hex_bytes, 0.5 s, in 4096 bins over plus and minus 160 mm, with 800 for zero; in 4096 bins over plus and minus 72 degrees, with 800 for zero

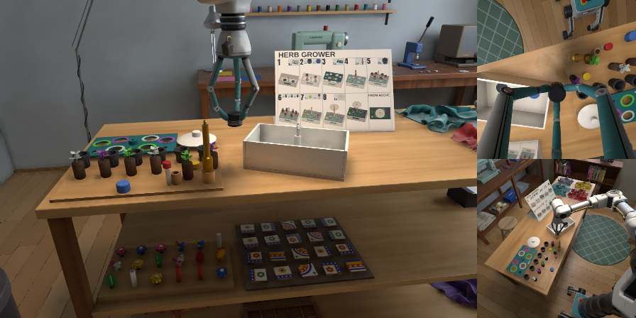R -14 246 818, 0 100 0, -78 0 62, 30, tips 0 -20 198, 19 12 199, -19 11 199. Base. Camera 408, -1 41 91, 100 2 0

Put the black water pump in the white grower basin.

3C93A58068017FD906E94800800800800800800800800800800800800
